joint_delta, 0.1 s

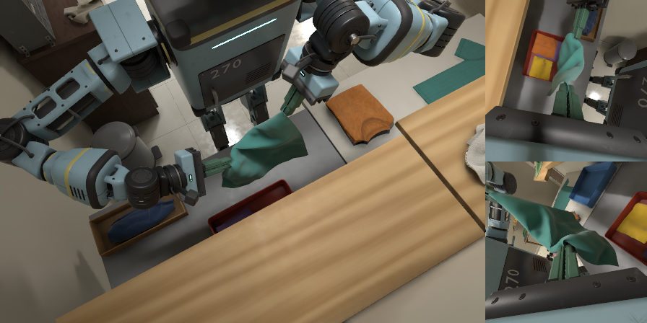R joints 88 81 -85 129 143 -44 -22, 328 -177 351, 1 91 -41, 66 -31 -68, 2. L joints 106 21 -60 114 103 -93 8, 331 -9 475, 2 -40 -92, -100 -3 -1, 2. Torso joints 500. Base. Camera 610 -234 1045, -35 13 -93, 47 88 -6

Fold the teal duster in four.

R498477468507476540498501 L538459474458517448502501 B500500500
